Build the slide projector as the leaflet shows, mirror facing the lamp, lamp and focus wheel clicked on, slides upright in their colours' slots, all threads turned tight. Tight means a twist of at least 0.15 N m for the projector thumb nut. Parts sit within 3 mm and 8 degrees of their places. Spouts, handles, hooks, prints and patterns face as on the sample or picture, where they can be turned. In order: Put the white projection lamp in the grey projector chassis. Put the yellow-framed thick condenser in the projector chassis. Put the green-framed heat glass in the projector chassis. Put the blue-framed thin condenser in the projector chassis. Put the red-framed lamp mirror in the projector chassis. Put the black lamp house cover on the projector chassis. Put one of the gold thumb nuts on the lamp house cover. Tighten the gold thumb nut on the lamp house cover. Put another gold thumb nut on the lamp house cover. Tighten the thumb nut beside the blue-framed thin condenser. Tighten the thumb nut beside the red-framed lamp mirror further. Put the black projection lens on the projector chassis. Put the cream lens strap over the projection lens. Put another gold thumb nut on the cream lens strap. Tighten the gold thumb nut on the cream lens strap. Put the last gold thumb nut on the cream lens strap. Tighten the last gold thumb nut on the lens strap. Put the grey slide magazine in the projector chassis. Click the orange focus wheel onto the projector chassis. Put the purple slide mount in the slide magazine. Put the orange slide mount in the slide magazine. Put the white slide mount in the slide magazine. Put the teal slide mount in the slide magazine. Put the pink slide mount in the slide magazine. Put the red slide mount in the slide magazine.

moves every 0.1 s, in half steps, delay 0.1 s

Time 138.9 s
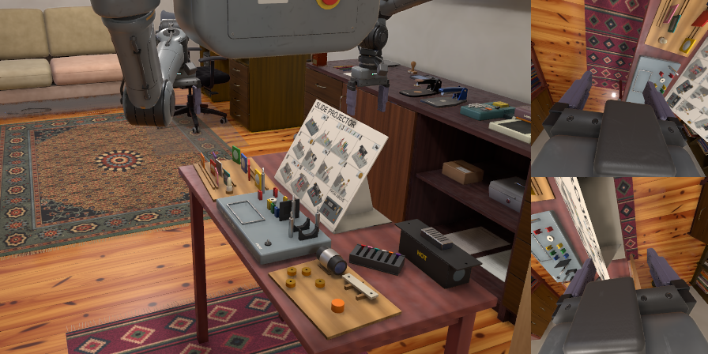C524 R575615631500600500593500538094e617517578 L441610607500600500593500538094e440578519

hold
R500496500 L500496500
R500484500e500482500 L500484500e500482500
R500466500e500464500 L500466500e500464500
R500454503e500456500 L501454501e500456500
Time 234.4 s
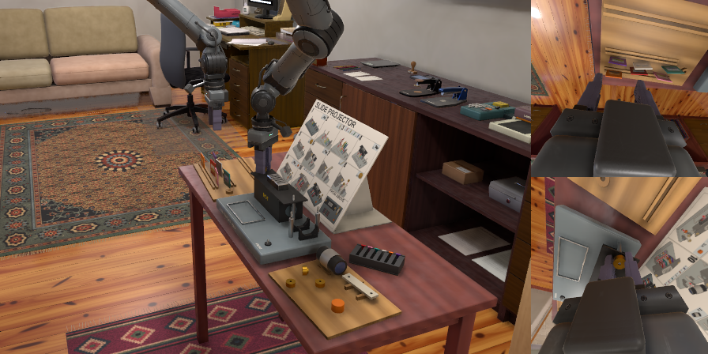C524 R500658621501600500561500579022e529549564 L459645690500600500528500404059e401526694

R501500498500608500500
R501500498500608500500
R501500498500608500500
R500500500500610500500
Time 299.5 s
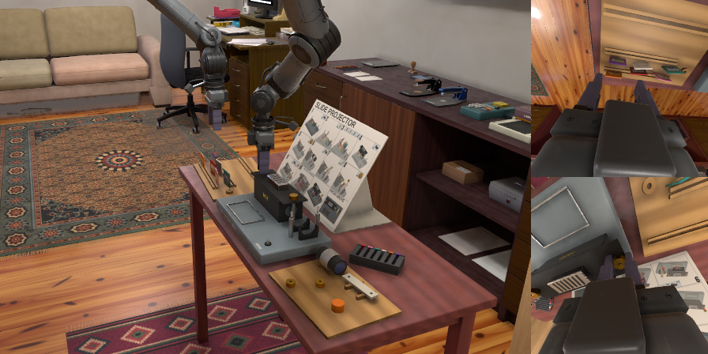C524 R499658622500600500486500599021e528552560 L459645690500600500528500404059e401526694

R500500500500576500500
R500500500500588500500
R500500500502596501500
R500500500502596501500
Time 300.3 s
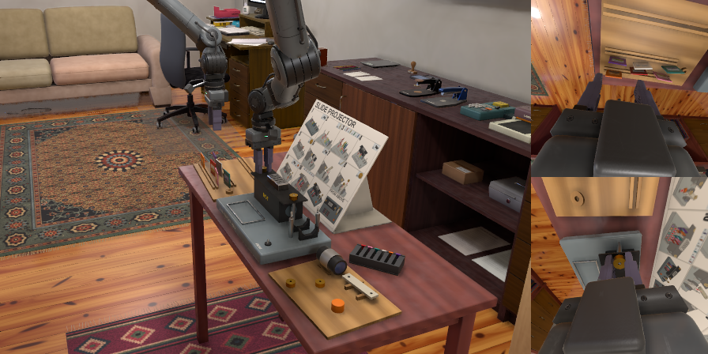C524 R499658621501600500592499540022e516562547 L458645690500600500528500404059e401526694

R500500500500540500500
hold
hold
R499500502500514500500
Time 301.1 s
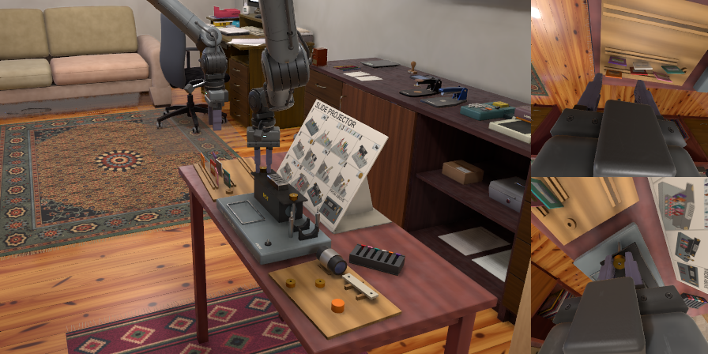C524 R499658621500600500600500500022e511564543 L458645690500600500528500404059e401526694

hold
R500500500500502500500
Re507498503
hold
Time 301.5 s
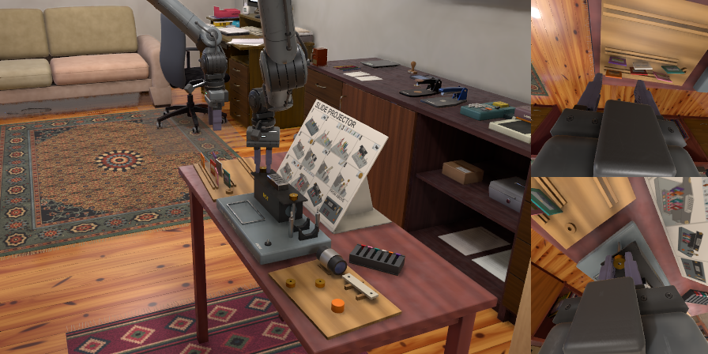C524 R499658621500600500600500494021e509564542 L459645690500600500528500404059e401526694

hold
R502500501500520500500
R502500501500542500500
R502500501502560501500
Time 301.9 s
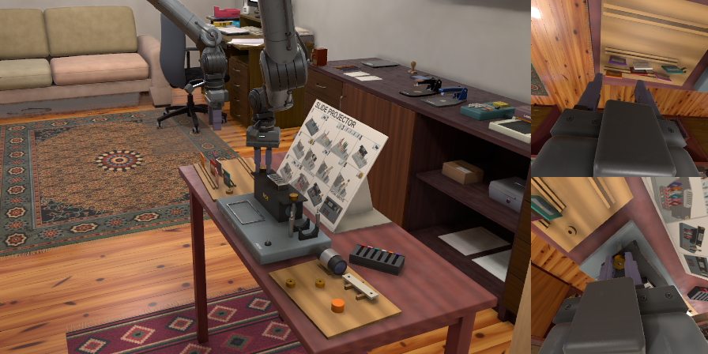C524 R499658621500600500598500479021e508564542 L458645690500600500528500404059e401526694

R500500500502570501500
R501500498500568500500
R500500500500554500500
R502500501500532500500
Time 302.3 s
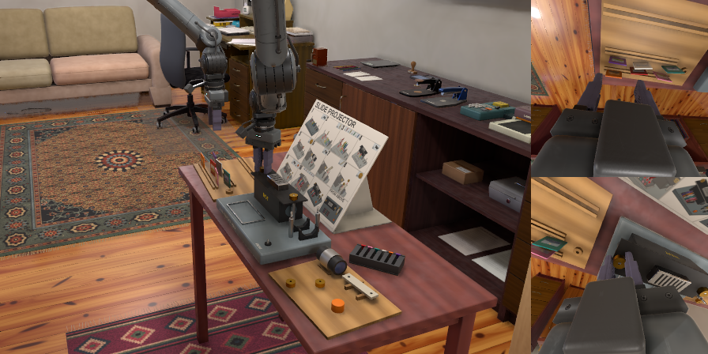C524 R499658621500600500578500438022e503566539 L458645690500600500528500404059e401526694

hold
hold
R502500501500500500510
R502500501500500500507
hold
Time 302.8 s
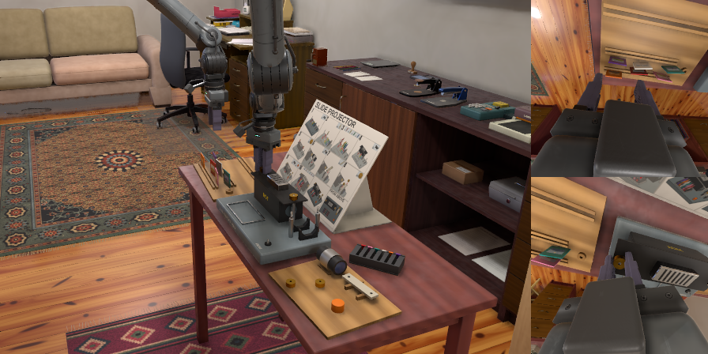C524 R499658621500600500575500434022e502566539 L458645690500600500528500404059e401526694

hold
R498500499
hold
hold
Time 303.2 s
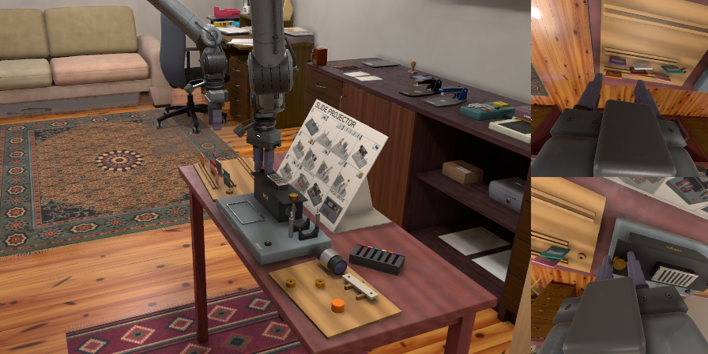C524 R500658621500600500575500434029e502566539 L459645690500600500528500404059e401526694

hold
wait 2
R500478500
R501456498500496500540
R503440493500484500540
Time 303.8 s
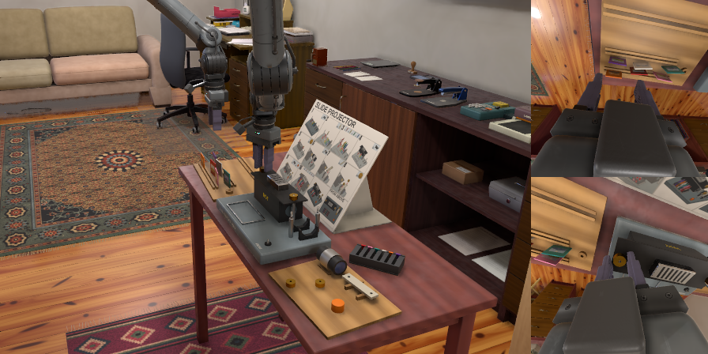C524 R500655621500600500575500434029e502566538 L459645690500600500528500404059e401526694

R505434489500474500540
R507440483498468499540
R510448476498466499540
R514456467500464500532
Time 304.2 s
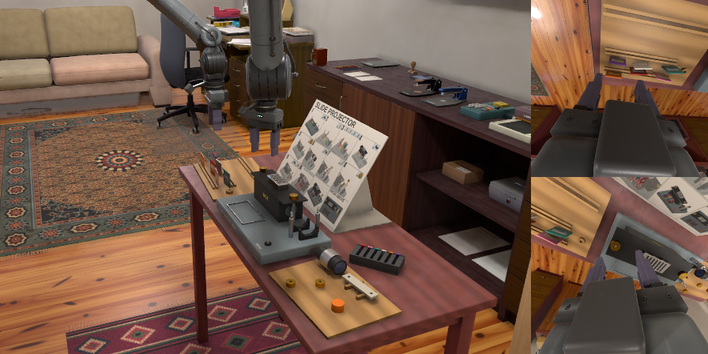C524 R501641618500600500587500451063e501567532 L459645690500600500528500404059e401526694

R516464461500462500500
R518472456498464499500
R521478455498464499500
R523486451500464500500
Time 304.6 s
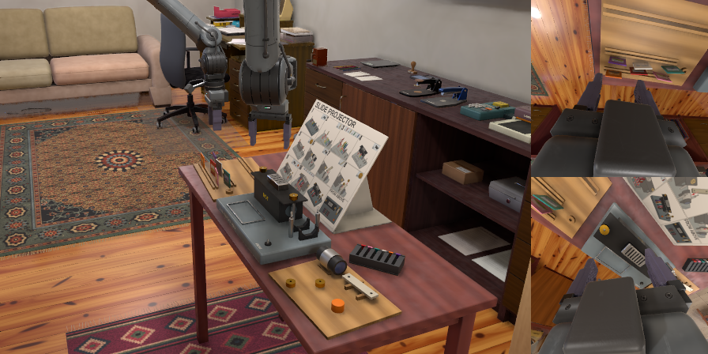C524 R505633608500600500598500480088e498567521 L459645690500600500528500404059e401526694

R521492448500464500500
R521498448500464500500
R523500449500464500500
R523504449498464499500
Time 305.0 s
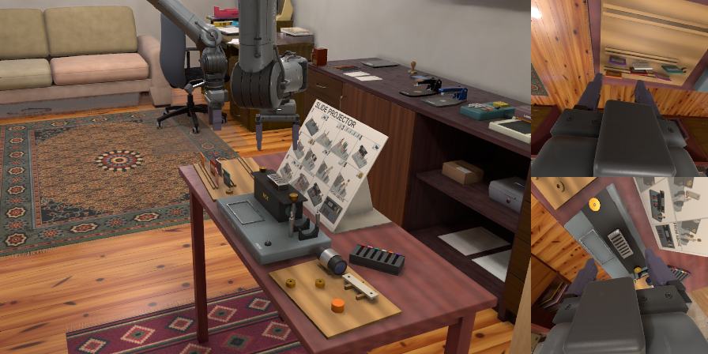C524 R510632597500600501600500508088e495567512 L459645690500600500528500404059e401526694

R521506448498464499500
R521508448500464500500
R521510448500464500500
R523514449498464499500e520494472
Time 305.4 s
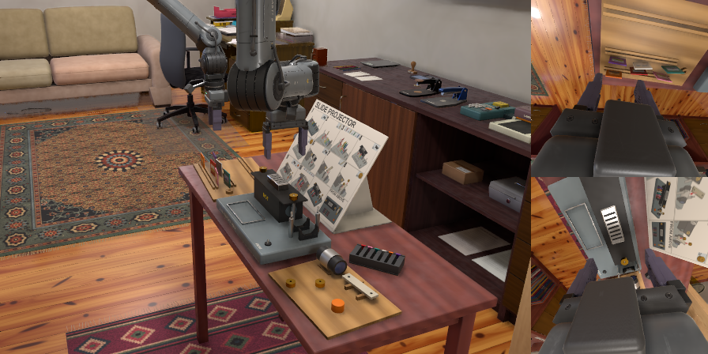C524 R514633587500600501595499532088e495566507 L459645690500600500528500404059e401526694

R523514451500464500500e530492469
R523514451500464500500e539488462
R521516448500464500500e548482457
R521518450500464500500e555476456
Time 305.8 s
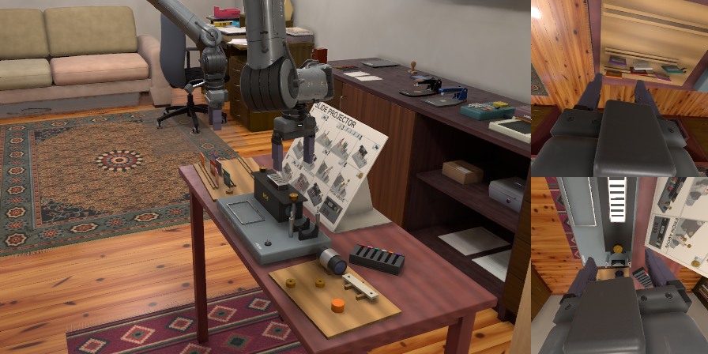C524 R520637574500600501580499560088e504563496 L458645690500600500528500404059e401526694

R523518451500464500500e558472455
R523518451500464500500e557470457
R521518450500464500500e552468459
R520520452500464500500e547466461
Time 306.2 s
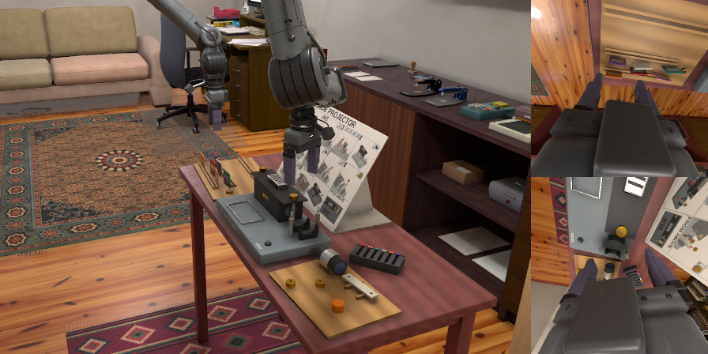C524 R525641563501600500560499580088e517556486 L459645690500600500528500404059e401526694

R520520452500464500500e543464464
R523520451500464500500
R523520451500464500500
R520522452500464500500
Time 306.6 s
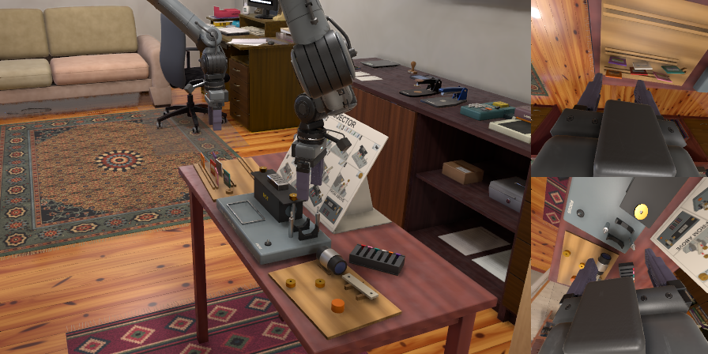C524 R529645553501600500536500593088e526549478 L459645690500600500528500404059e401526694

R519524454500466500500
R519524454500464500500
R521524455500464500500
R520528452500464500500
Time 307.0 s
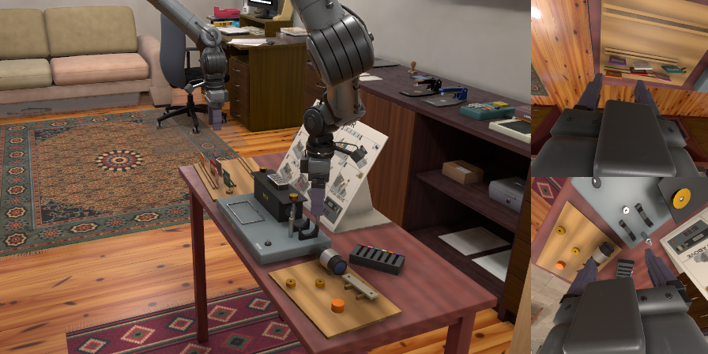C524 R534651542500600500509500600088e531542474 L459645690500600500528500404059e401526694

R518528456500466500500
R517526464500468500500
R514524471500472500500
R510524476500478500500
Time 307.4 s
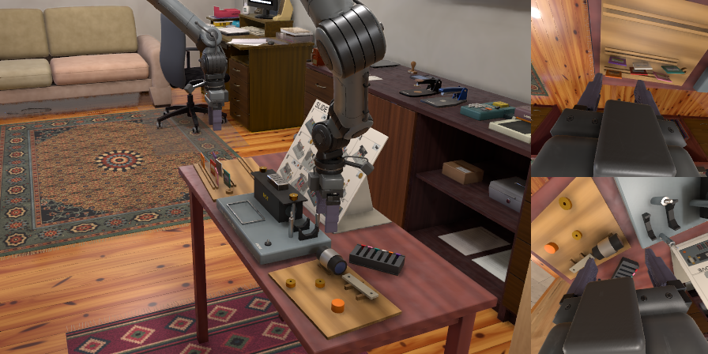C524 R537656535500600500487500599088e533540472 L459645690500600500528500404059e401526694

R509524478500480500500
R508524480500480500500
R508524482500478500500
R506526485500478500500
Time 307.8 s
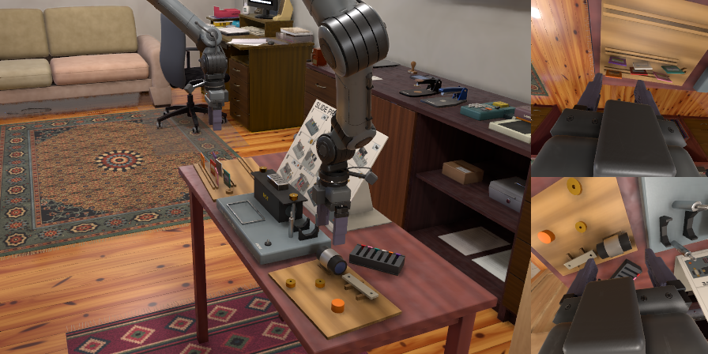C524 R539662529500600500469500595088e535539473 L459645690500600500528500404059e401526694

R505528489500480500500
R503526493500484500500
R502520496500486500500
R501512498
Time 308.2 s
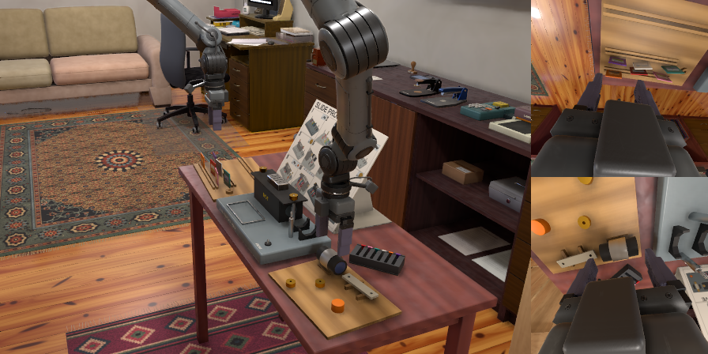C524 R540668528500600500457500590088e535541475 L459645690500600500528500404059e401526694

hold
hold
hold
R499512502
R499526502
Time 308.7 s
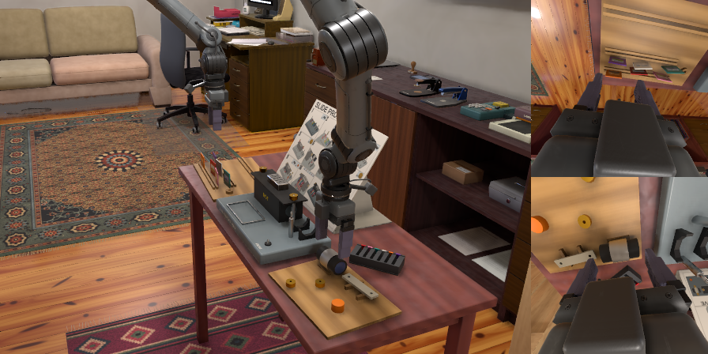C524 R540668528500600500456500590088e535541476 L459645690500600500528500404059e401526694

R499530502
R500524500
R500514500
hold
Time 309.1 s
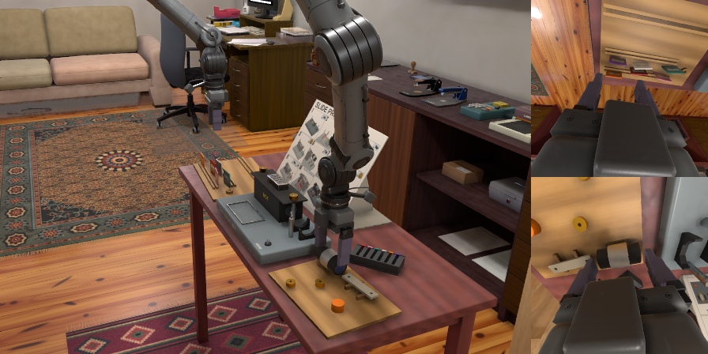C524 R540674528500600500456500590088e534545479 L459645690500600500528500404059e401526694

hold
R501500498500500500494
hold
R500500500
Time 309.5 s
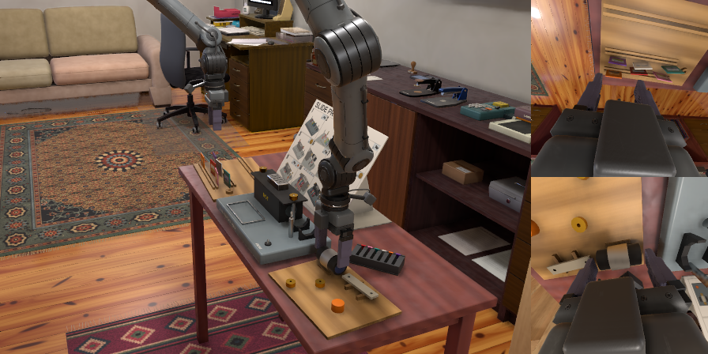C524 R540675528500600500456500590088e534545479 L459645690500600500528500404059e401526694

hold
hold
R500500500500500500494
hold
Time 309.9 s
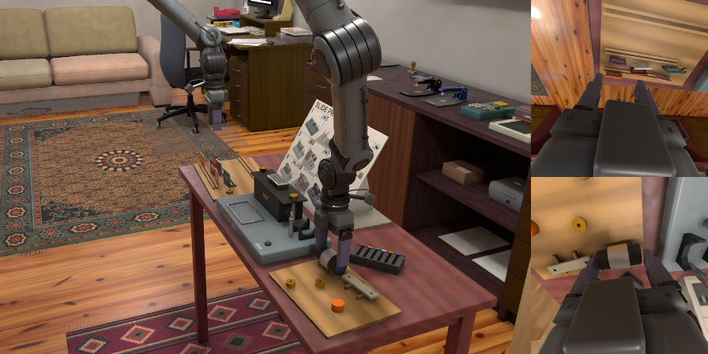C524 R540675528500600500456500590076e534545479 L459645690500600500528500404059e401526694

R500500500500500500494
hold
hold
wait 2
R500480500
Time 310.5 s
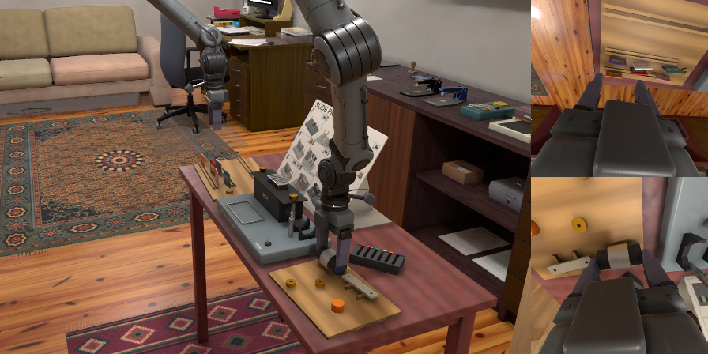C524 R540675528500600500456500590076e534545479 L459645690500600500528500404059e401526694

R499456502
R498430504
R495412511500502500500
R488404523500504500500
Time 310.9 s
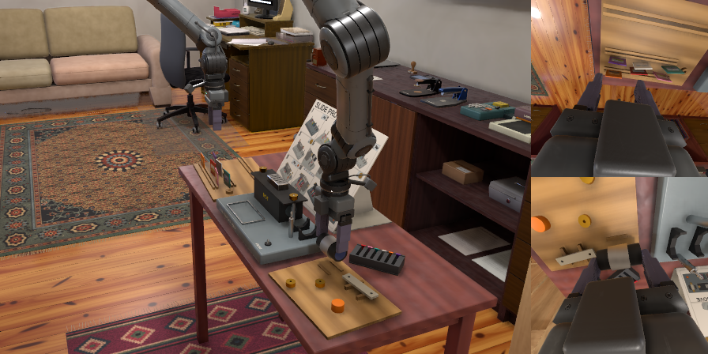C524 R539660529500600500456500590076e536537472 L459645690500600500528500404059e401526694

R482410538500504500500
R472428558500504500500
R465448574500504500500
R457476588
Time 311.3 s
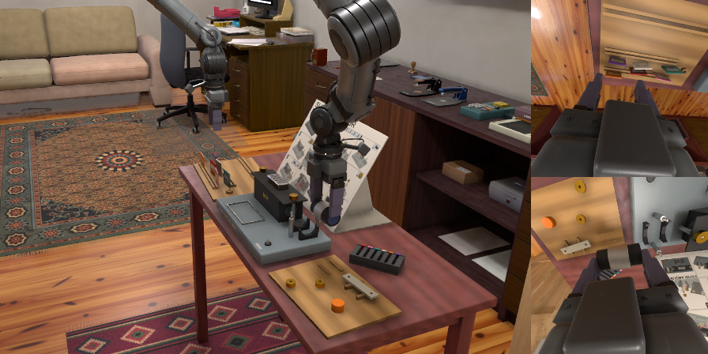C524 R535645538501600500459500591076e538535471 L459645690500600500528500404059e401526694

R459504589500504500500
R464532572
R476548548502502501500
R488550523502502501500
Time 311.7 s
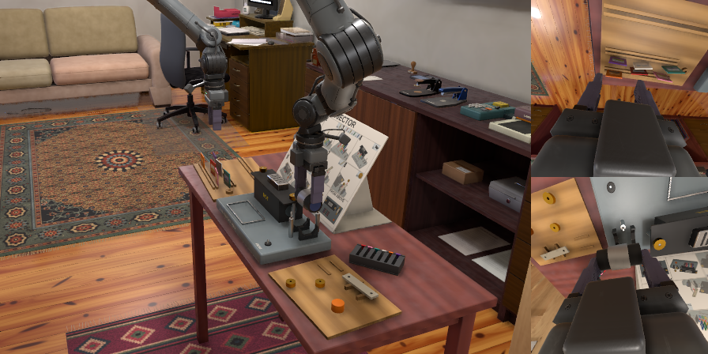C524 R527648555501600500461500592076e535546482 L458645690500600500528500404059e401526694

R497540507
R499522502
R500506500500500500500
hold
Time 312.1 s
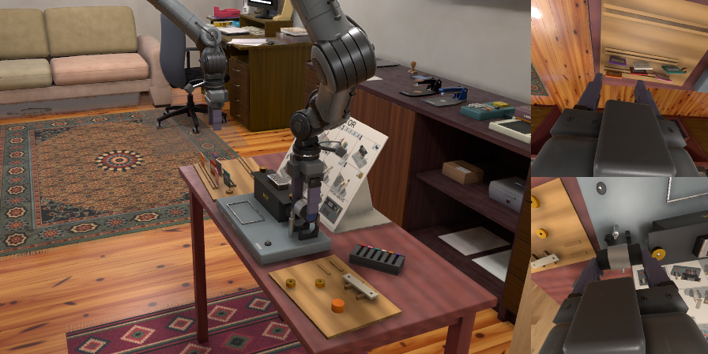C524 R526656557500600501462500592076e533550487 L459645690500600500528500404059e401526694

hold
R502510501
R504522500
R502526501
R500524500498500499500
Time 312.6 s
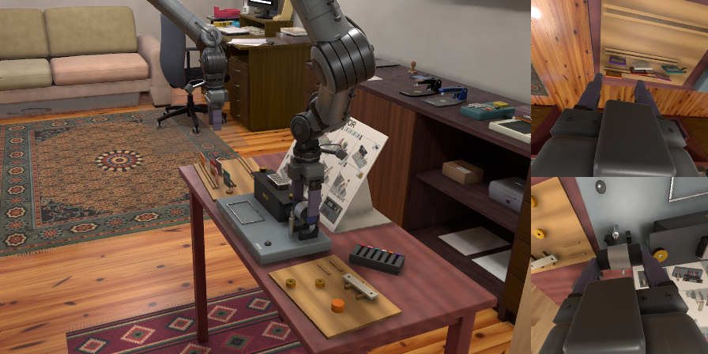C524 R526659557500600500462500592076e533551488 L459645690500600500528500404059e401526694

R500522500
R500520500
R500520500
R501518498
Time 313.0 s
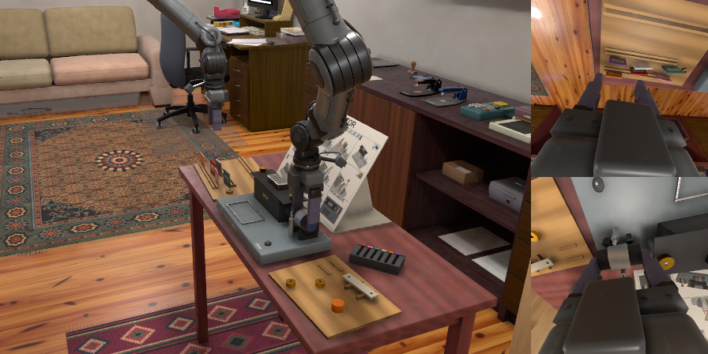C524 R526664557500600500462500592076e532552491 L459645690500600500528500404059e401526694

hold
R500502500
hold
hold
R497500501499500502510
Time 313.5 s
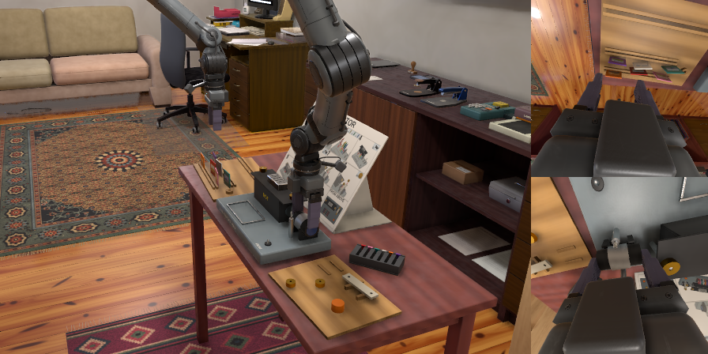C524 R526666557500600500462500592076e532553491 L459645690500600500528500404059e401526694

R497500501499500502504
R500500500500500500500
hold
hold
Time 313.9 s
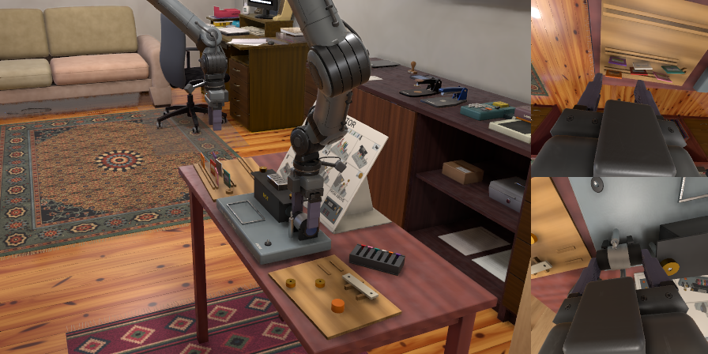C524 R526666557500600500462500592080e532553491 L459645690500600500528500404059e401526694

hold
hold
hold
hold
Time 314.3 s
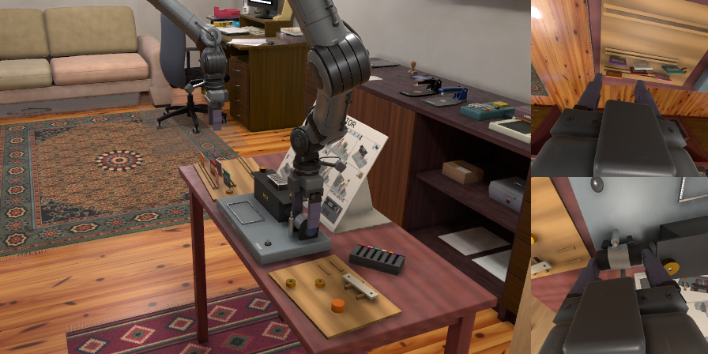C524 R526666557500600500462500592080e532553492 L459645690500600500528500404059e401526694

R500480500
R500458500500502500494
R504436495500512500500
R506422490500522500500
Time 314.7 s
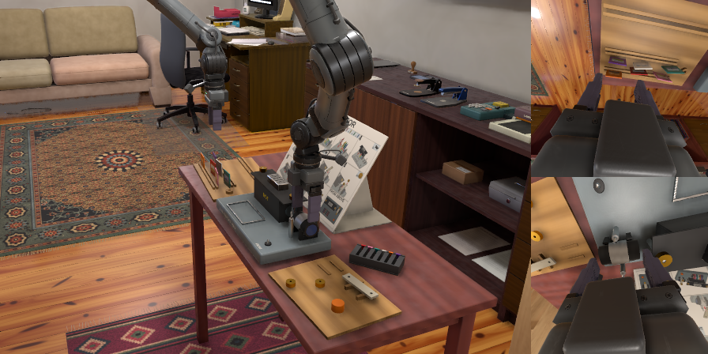C524 R526659557500600500464500593080e533551490 L459645690500600500528500404059e401526694

R511426479500530500500
R516440468500536500500e490478457
R523460455500536500494e491474455
R529478445500536500500
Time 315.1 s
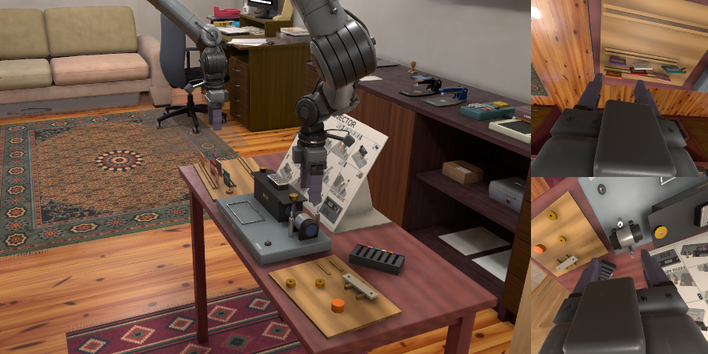C524 R530644551500600500490500599068e532545478 L459645690500600500528500404059e401526694

R532496439499536502494
R532510439499538502500
R532522439498538499494
R531530441498536499500
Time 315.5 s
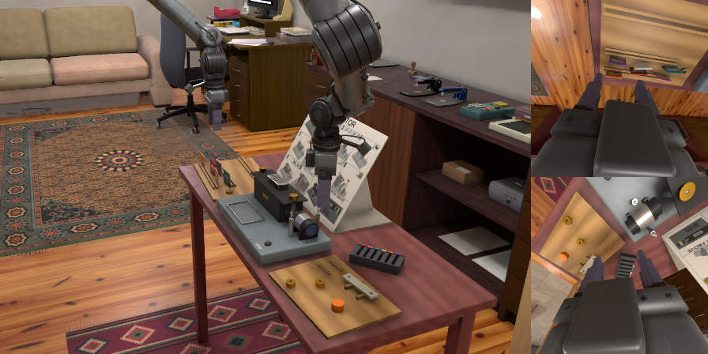C524 R536644539499600500515500599056e532539471 L459645690500600500528500404059e401526694

R530534443500536500494
R529536445501536498500
R527538446501536498494
R526540448500536500500
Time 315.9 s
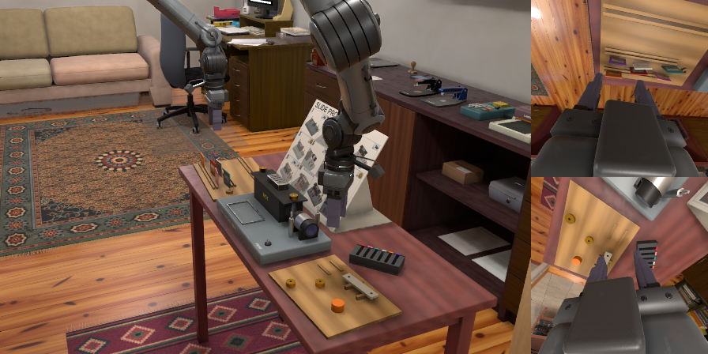C524 R543653525500600500544500590044e529535466 L459645690500600500528500404059e401526694

R528542449500536500494
R527542451500534500500
R524540453500532500495
R521536461500530500500
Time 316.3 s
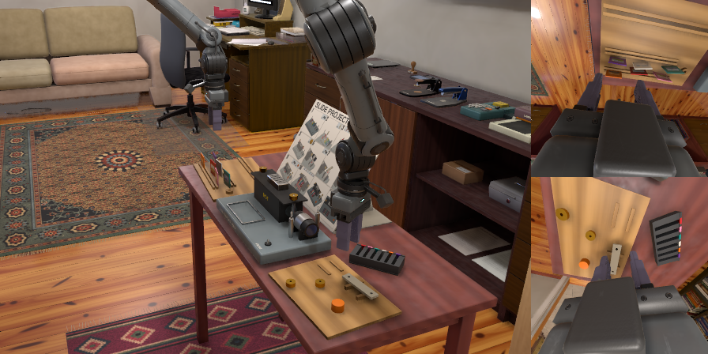C524 R549662514500600500566500575033e527537466 L459645690500600500528500404059e401526694

R516534466500526500500
R516532468498524499500
R514530471498522499500
R514530478501520498500
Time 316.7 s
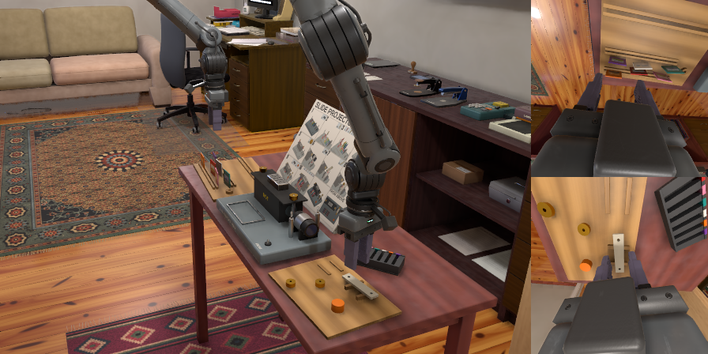C524 R552669508500600499578501562033e526539467 L459645690500600500528500404059e401526694

R511528483501518498500
R506524490500514500500
R504514495500508500500
R500504500
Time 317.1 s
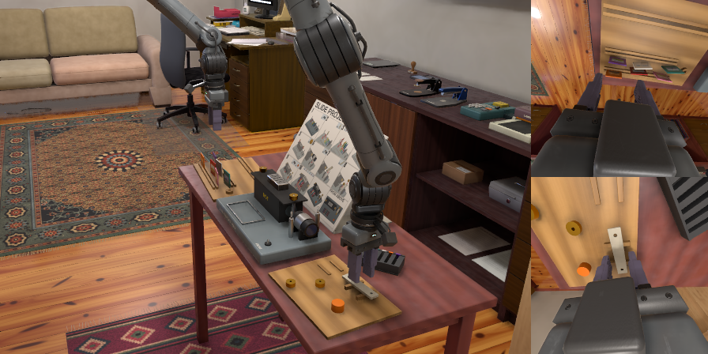C524 R554675504500600500585500552033e524543471 L459645690500600500528500404059e401526694

hold
hold
R498512499
R498522499
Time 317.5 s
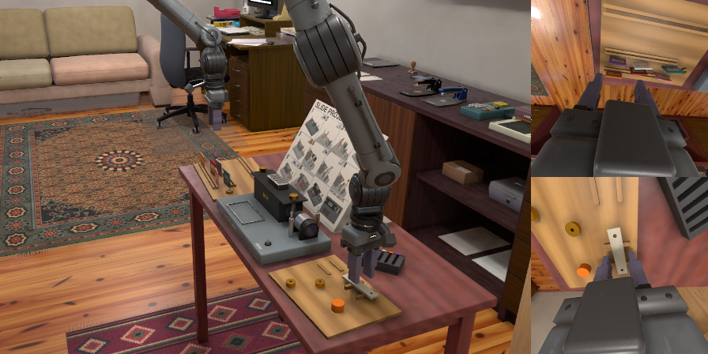C524 R554675504500600500585500552033e524543471 L459645690500600500528500404059e401526694

R497526501
R500522500
R500512500
R500504500
